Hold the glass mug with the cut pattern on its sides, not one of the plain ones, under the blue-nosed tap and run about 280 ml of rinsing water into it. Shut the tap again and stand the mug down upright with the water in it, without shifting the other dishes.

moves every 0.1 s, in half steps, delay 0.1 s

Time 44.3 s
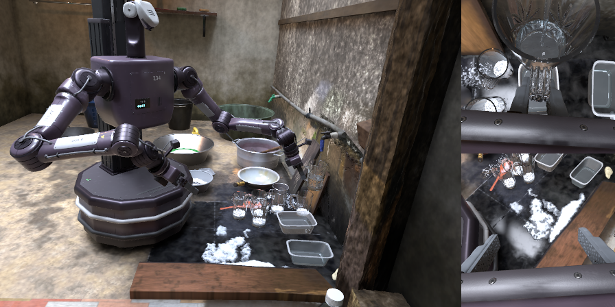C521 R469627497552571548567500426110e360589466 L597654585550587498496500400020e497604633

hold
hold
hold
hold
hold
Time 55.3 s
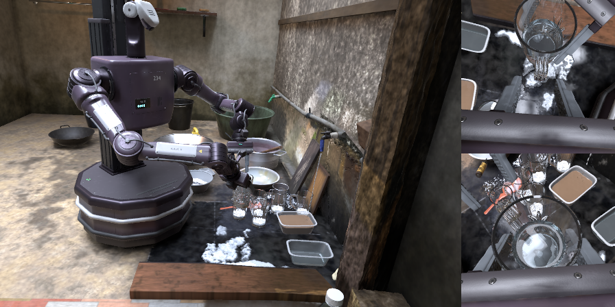C521 R523648539538571559584500446080e423591489 L520635559508586450401500485046e493582663

L536456518498474496500e502478511
L547462513496468495500
R498498499 L550468513496464495500e507486500
R498498499500502500500 L551468514496464495500e514462507
R497500498500506500500 L552468512497464493500e519464504
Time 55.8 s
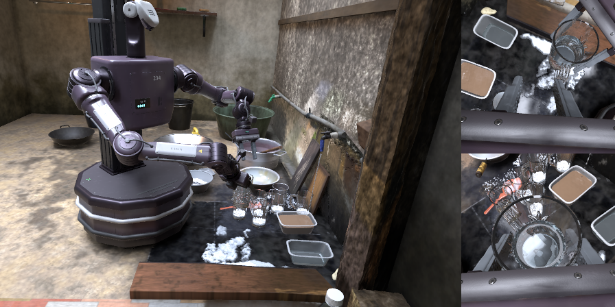C521 R523648539538571559584500446080e423591489 L531624563524584452409502458043e494576666

R495504497501510498500 L552468512497464493496
R493510495503512499500 L551468514496464495500
R492512494501514498500 L553466515496464495500
R492514494500516500500 L553468515496462495500
R491516492500518500500 L549468514498464496497
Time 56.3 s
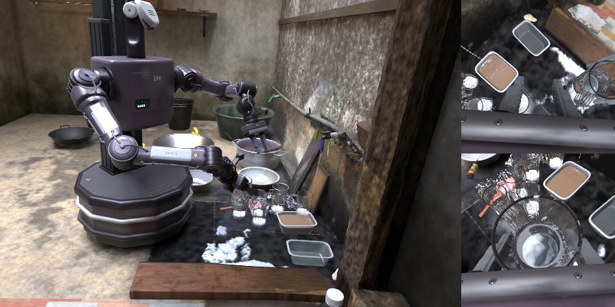C521 R521651538545571555578500437080e417597488 L546615566543581461430504429039e500567664

R493514493501518498500 L541472511498470496500
R490514493503516499500 L537474513498472496500e524384487
R492514494502516501500 L537476516498472496500e519350479
R491518492500520500500 L545470516497468493500
R488524492501524498500 L545470512496466495497
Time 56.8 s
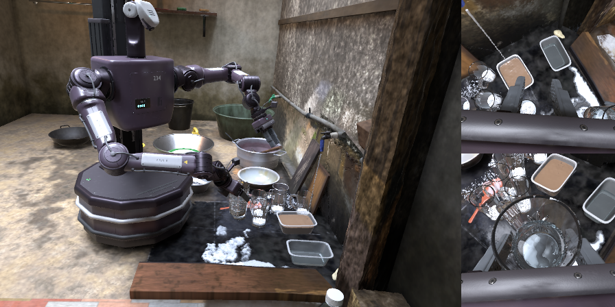C521 R520656536552571548567500426080e411601488 L557609570555579473451504413036e506542661

R487524491501524498500e462532510 L547466513496466495500
R487522491500522500500 L549466517496464495500
R491518492500520500500 L549466517496464495500
R491518492500520500500 L547466516496464495497
R490516493501518498500 L547468516496462495500
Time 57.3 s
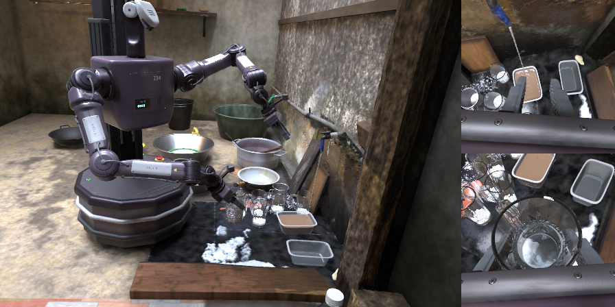C521 R517664534561571535550500413080e401608490 L571601574565576491483503402033e510522648

R491512496501514498500 L549468517498462496500
R493508495500510500500 L552470516499464497500
R495504497500508500500 L558474518498464499500
R496502499 L563478517497464501500
R498500499501502498500 L565480516498464503500
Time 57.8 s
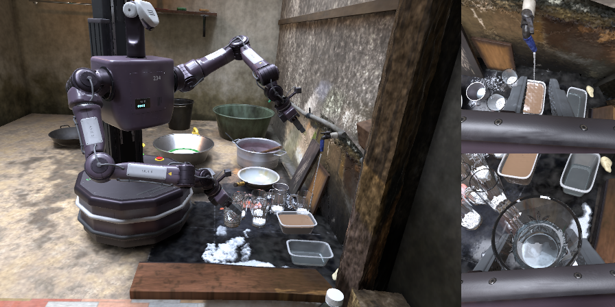C521 R515668532565571527538500407080e397611492 L588593579565575515522500402030e514513628

R498496499501502498500 L563486517499466504500
L561492518499472502500
L553504518500478500500
L542514517500486500500
L531524514500494500500
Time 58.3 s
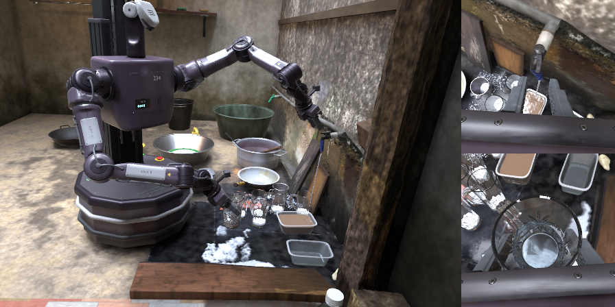C521 R515669532565571526537500407080e396611492 L605593583557577531547500412030e518516612

L523526513
L513522509
L507514505
L502506501
L500502500
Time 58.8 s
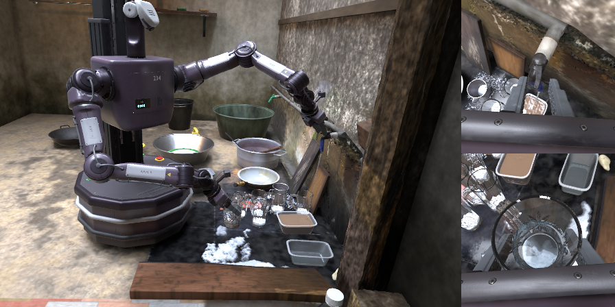C521 R515669532566571526537500407080e396611492 L610599586556577531549500413030e520520611

L501498496
L505496489
L513496482
L518496478
L522496476
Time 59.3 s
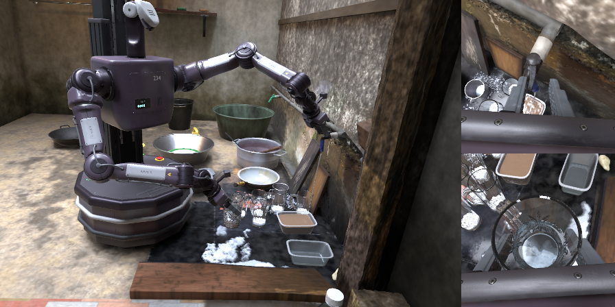C521 R515669532566571526537500407080e396611492 L612599584556577532549501413031e520521607

L525496474
L523496474
L516496480
L513498482
L511498484
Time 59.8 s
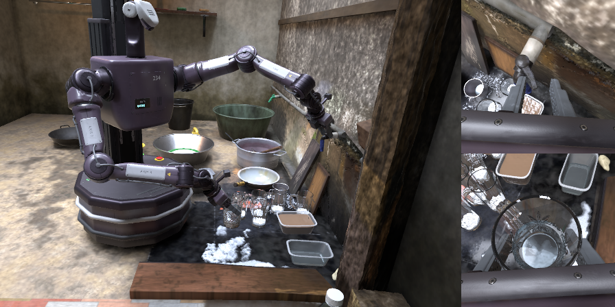C521 R515669532566571526537500407080e396611492 L615599581554577534551502414033e520524599

L509498487495506497506
L506498492
L503498499
R499496502 L499498509
L499498509
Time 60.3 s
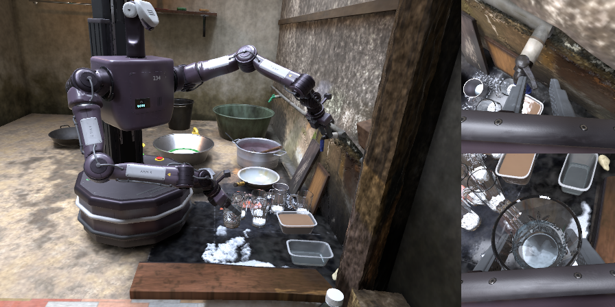C521 R515669532566571526537500407080e396611492 L614599581555577533550501414031e520523601

L497498508498502499510
L496498509
L497496508
R498494499 L498496503501500498496
L497498501
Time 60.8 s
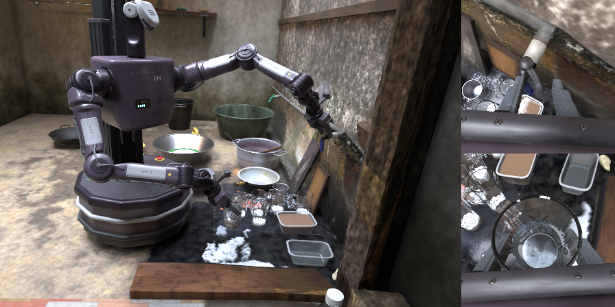C521 R515669533565571526537500407080e396611492 L614599583556577531549500413039e520522605

L497498498
L498496496
hold
hold
hold
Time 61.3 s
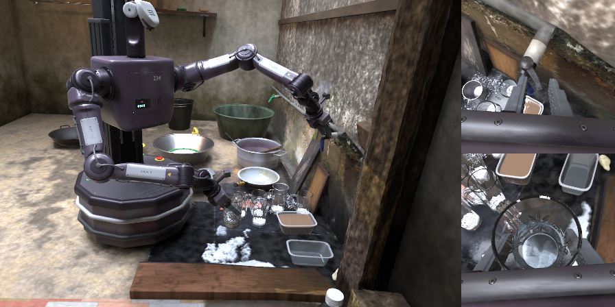C521 R515669532566571526537500407080e396611492 L614599583556577532549500413029e520522605

hold
hold
R500492500
hold
R500492500
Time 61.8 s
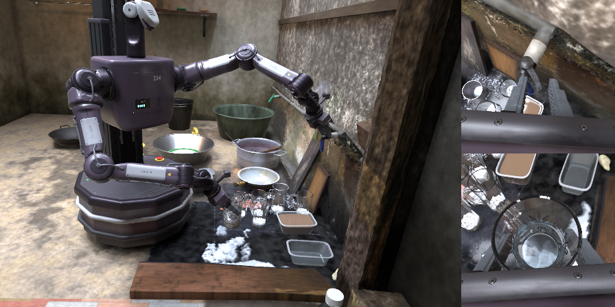C521 R515669532565571526537500407080e396611492 L614599583556577532549500413029e520522605

R498494499
hold
hold
R498498499 L496492499
R498502499 L493486500
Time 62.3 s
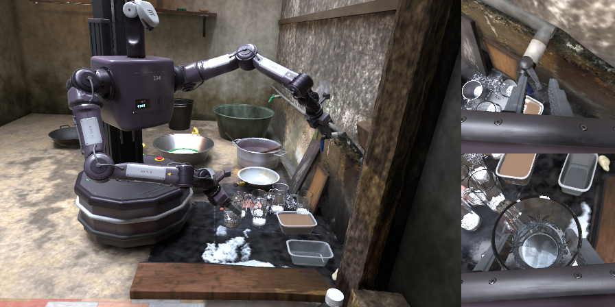C521 R515668532566571526537500407080e396611492 L614599583556577532549500413029e520522605

R499510502 L486476495
R499518502 L480466491
R498526499 L470458484e493484507
R498534499 L460456480
R497544501 L451460476
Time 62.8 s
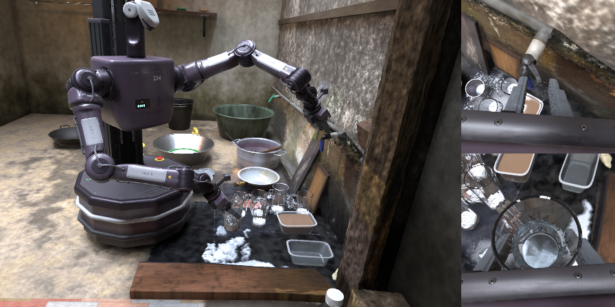C521 R515673532566571526537500407080e397612493 L610592580556576531549500413029e519518607

R497552501 L443462470
R497554501 L446468470
R497556501e513508526 L451472473
R497552501 L462480481
R498546499 L475486487
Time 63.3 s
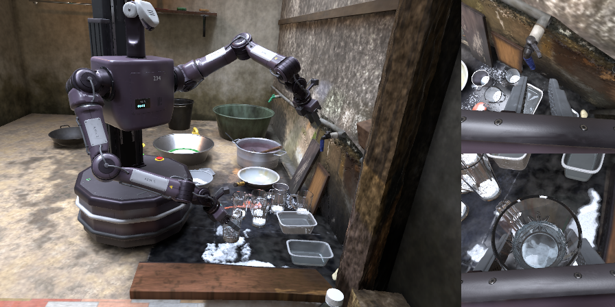C521 R515690532566571526537500407080e401614500 L595583572556576531549500413029e514510608

R499538497 L486492493
R497532501
R497526501
R500520500
R500512500
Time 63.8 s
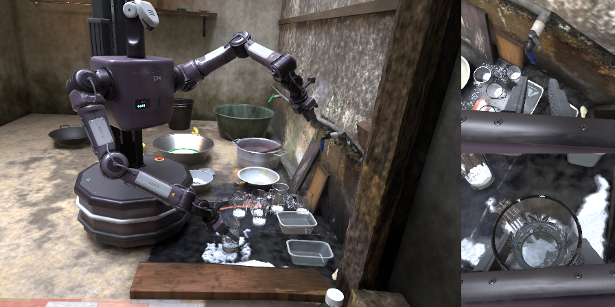C521 R515701532566571526537500407080e405613504 L593582571556577532549500413029e514509607

R498508499
R498506499
R500502500e510494500
R500500500e508494496
Re506498499
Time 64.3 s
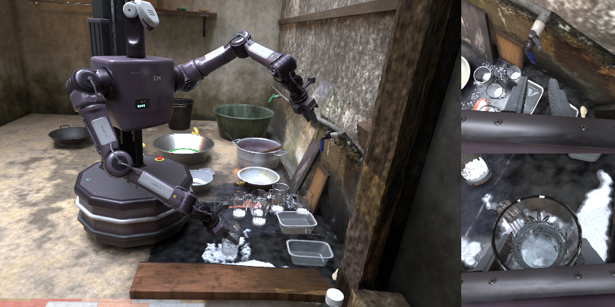C521 R515704532566571526537500407080e407613505 L593582571556577532549500413029e514509607

hold
hold
hold
hold
R498500499500500500530
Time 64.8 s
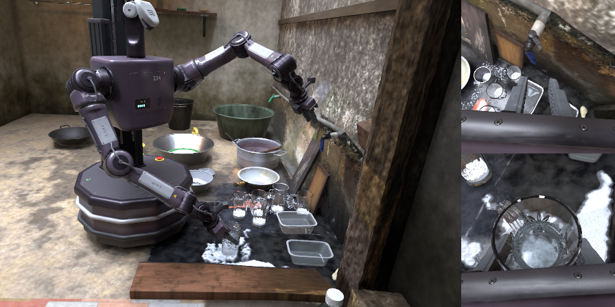C521 R516704532566570526537500407080e407613505 L593582571556577532549500413029e514509607

hold
hold
R498500499
hold
R499498502
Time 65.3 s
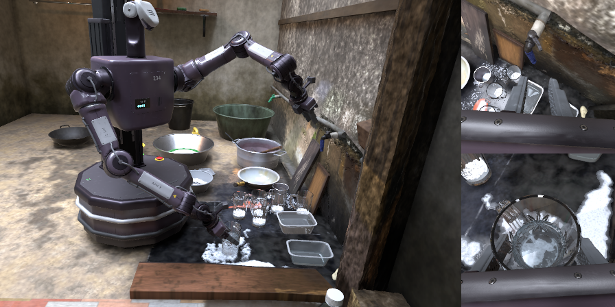C521 R515704532566570526537500407100e407613505 L593582571556577532549500413029e514510607

hold
hold
R499496502
R497492501
R494484498
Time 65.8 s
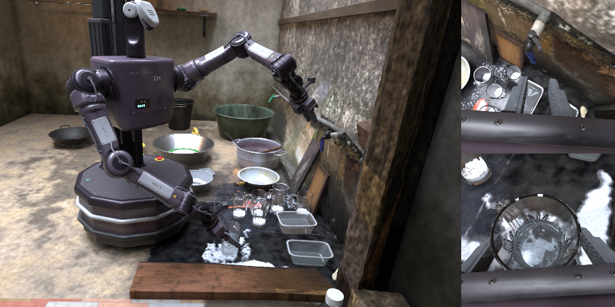C521 R515704532566570526537500407110e407613504 L593582571556577532549500413029e514509607

R491472496
R487460494
R485448494
R486434495
R488420496
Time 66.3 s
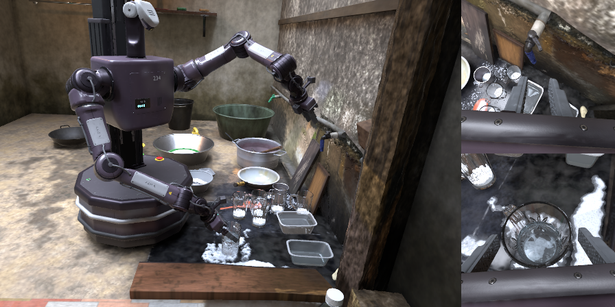C521 R512694531566571526537500407110e398613495 L593582571556577532549500413029e514509607

R491412496500500500500
R491410496
R493410495e483490476
R492418497
R494432498
